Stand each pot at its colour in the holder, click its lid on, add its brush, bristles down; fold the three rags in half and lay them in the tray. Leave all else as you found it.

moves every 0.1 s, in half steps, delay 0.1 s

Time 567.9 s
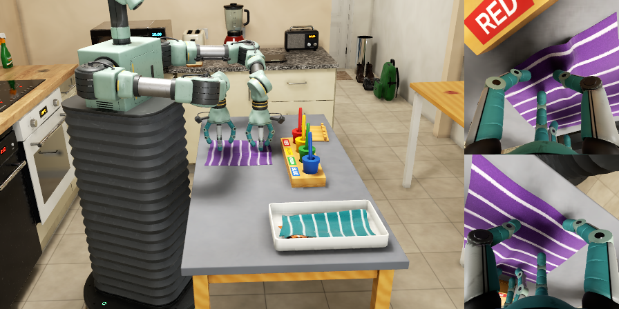C524 R484676674500600500499500600078t500453647i541523647m459523647e474604606 L523678672500600500501500400044t500531647i526485647m475485647e513602740

hold
Lt500503500i503498500m497498500
hold
Li502499500
hold
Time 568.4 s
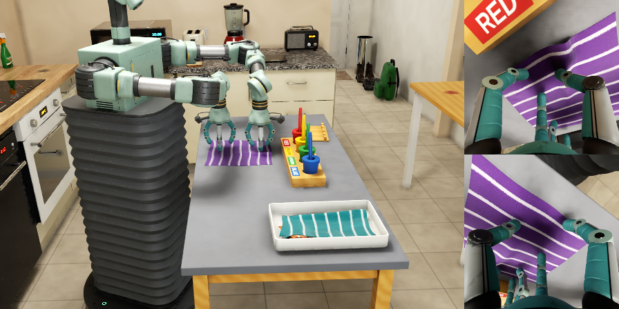C524 R484676674500600500499500600078t500453647i541523647m459523647e474604606 L523678672500600500501500400052t500534647i529483647m471483647e513602740

Lt500503500i502499500m497498500
hold
Lt500502500i502499500
hold
Lt500503500i503498500m497499500
hold
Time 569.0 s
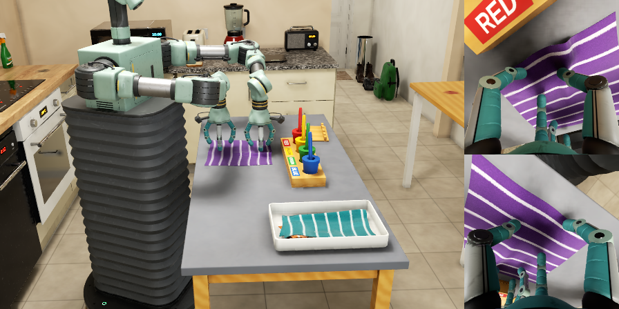C524 R484676674500600500499500600078t500453647i541523647m459523647e474604606 L523678672500600500501500400059t500538647i532481647m468481647e513602740

L497498497
hold
Lt500503500i503499500m498498500
hold
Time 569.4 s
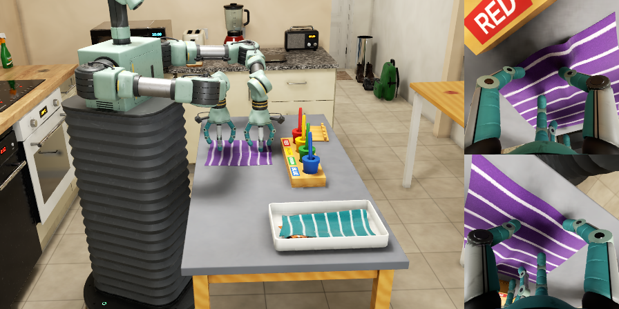C524 R484676674500600500499500600078t500453647i541523647m459523647e474604606 L523679672500600500501500400064t500540647i534480647m465480647e513602739

Li502499500
hold
Lt500503500i503498500m497498500
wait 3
Lt500503500i503498500m497499500
hold
L497496497
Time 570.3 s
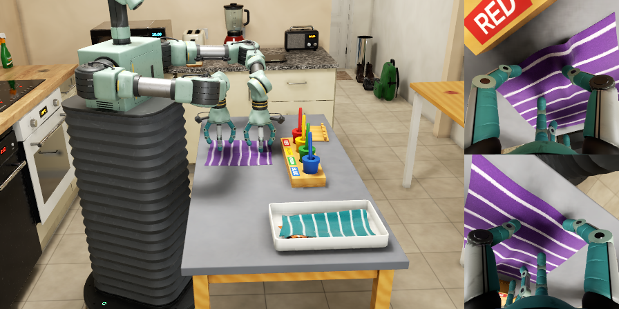C524 R484676674500600500499500600078t500453647i541523647m459523647e474604606 L523679672500600500501500400078t500547647i541477647m460477647e513602739

hold
Lt500503500i503498500m497498500
hold
Li502499500
hold
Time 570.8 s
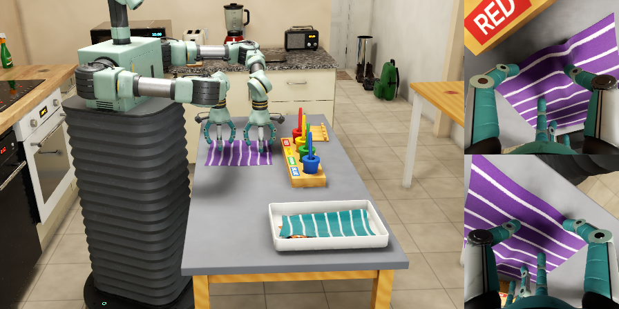C524 R484676674500600500499500600078t500453647i541523647m459523647e474604606 L523678672500600500501500400085t500551647i544475647m456475647e513602739

Lt500503500i503499500m497498500
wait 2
Li501499500
L496498498
L496502498
L497506500t500499500i498501500m501501500
L497510500t500492499i490506499m510506499
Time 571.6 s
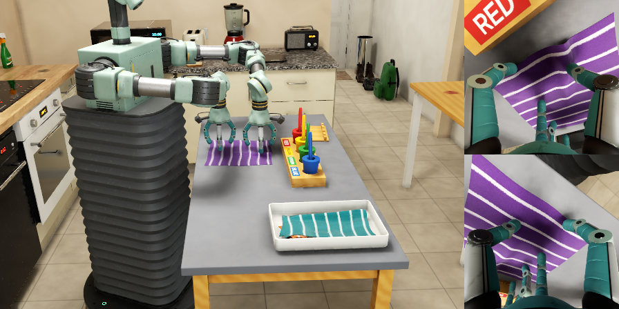C524 R484676674500600500499500600078t500453647i541523647m459523647e474604606 L523679672500600500501500400089t500553647i546474647m454474647e513602739

L499510501t500496500i496502500m504502500
L497510503t500491499i489506499m511506499
L497508503t500499500i500499500m500500501
L498506504t500499500i501499500m499500500
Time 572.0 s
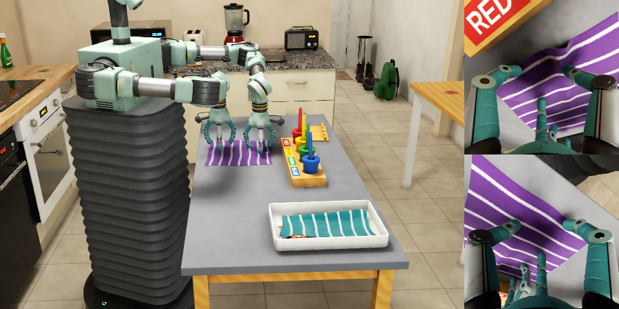C524 R484676674500600500499500600078t500453647i541523647m459523647e474604606 L523681672500600500501500400070t500545646i537479646m463479647e513604739

L497504503
hold
Lt500499500i500501500m500499500
Lt500496500i495503500m506503500
Lt500490499i487507498m513507498
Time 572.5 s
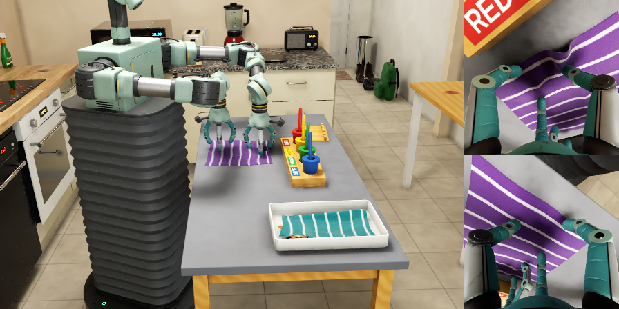C524 R484676674500600500499500600078t500453647i541523647m459523647e474604606 L523682672500600500501500400072t500545646i539478646m462479646e513604740

Lt500485497i481511495m519510495
Li485508496m514508496
Lt500495499i494503499m505503499
L497498497t500505502i506497503m494496503
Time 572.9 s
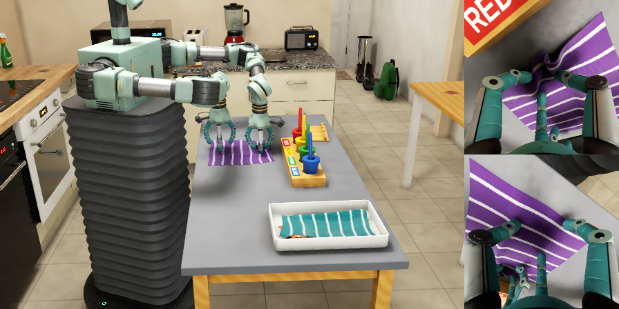C524 R484676674500600500499500600078t500453647i541523647m459523647e474604606 L523682673500600500501500400038t500531644i522487643m479488643e513604740

Lt500510503i513493504m487492504
Lt500510502i513493503m487492503
Lt500509501i512493502m488493502
Lt500506500i511494501m490495501
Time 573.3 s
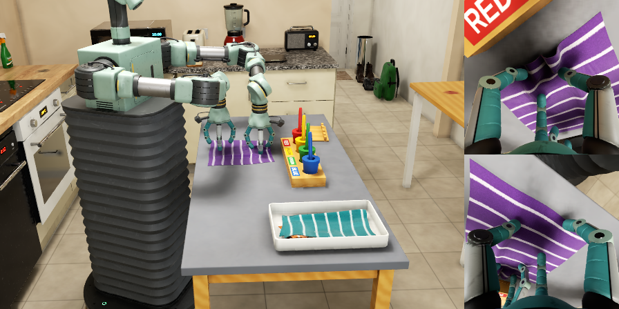C524 R484676674500600500499500600078t500453647i541523647m459523647e474604606 L523682672500600500501500400060t500541646i532482646m469481646e513604739

Lt500502500i510495501m491495501
Lt500499500i505497501m494497501
Lt500494499i494504499m506504499
Lt500483496i479512494m521513494
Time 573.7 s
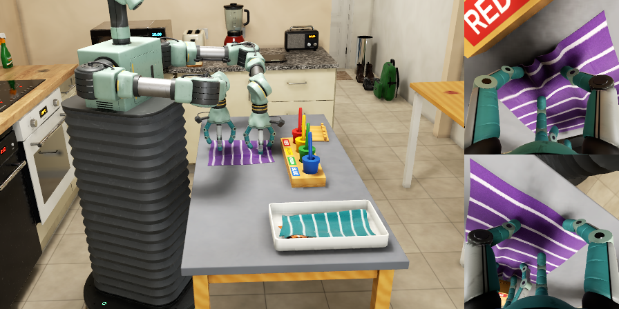C524 R484676674500600500499500600078t500453647i541523647m459523647e474604606 L523682672500600500501500400065t500542646i535480646m466480646e513604739

L497500500t500473492i466519485m534520485
Lt500478493i472516487m528516487
Lt500490498i488507496m512507496
Lt500501502i501499503m500499503
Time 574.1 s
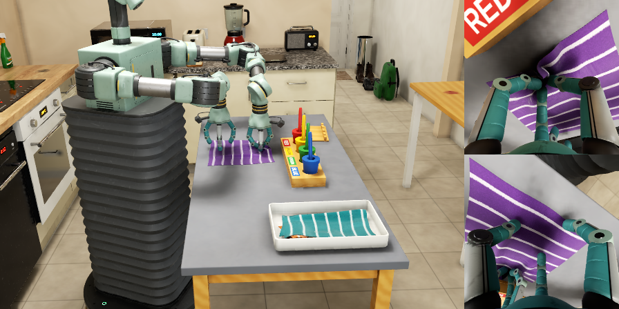C524 R484676674500600500499500600078t500453647i541523647m459523647e474604606 L523682672500600500501500400005t500516639i508497636m493498636e513604739

Lt500512505i511491507m488491507
Lt500519505i522486508m478486508
Lt500516504i522487507m477486507
Lt500525504i498501501m502501501
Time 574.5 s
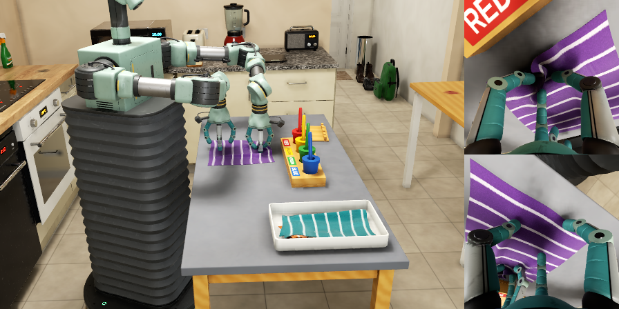C524 R484676674500600500499500600078t500453647i541523647m459523647e474604606 L523682672500600500501500400044t500532645i525486645m475486645e513604739

Lt500520504i476514490m525514490
Lt500501501i463521478m538522477
Lt500487496i466519476m534519475
Lt500474490i468517480m532517480
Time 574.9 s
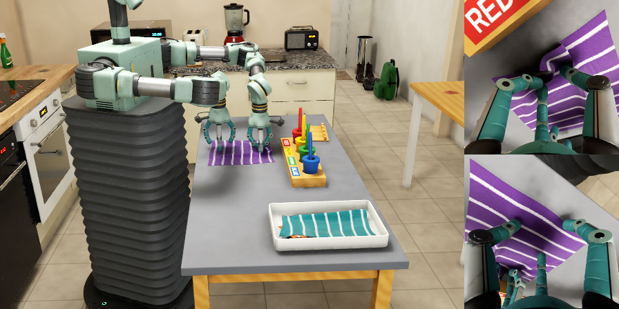C524 R484676674500600500499500600078t500453647i541523647m459523647e474604606 L523682672500600499501499400018t500538647i506503636m494504636e513604740

Lt500485494i473509490m527509489
Lt500499499i476504493m524504492
Lt500501500i486504494m516499494
Lt500504502i505493501m497488501
